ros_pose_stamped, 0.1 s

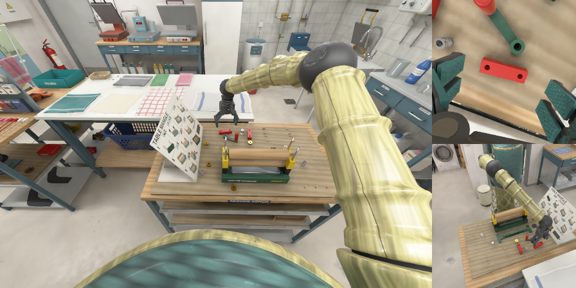R 895 87 93, 0 0 -100, -33 94 0, 104. Base. Camera 130 14 685, 69 12 -71, 17 -98 0
pose: {position: {x: 0.8953, y: 0.0870, z: 0.0929}, orientation: {x: 0.167, y: -0.986, z: 0.002, w: 0.002}}
gripper: {position: 0.1040}
base: {forward: 0.0000, left: 0.0000, turn_left: 0.000}

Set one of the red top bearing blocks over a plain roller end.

pose: {position: {x: 0.8955, y: 0.0869, z: 0.0846}, orientation: {x: 0.167, y: -0.986, z: 0.002, w: 0.001}}
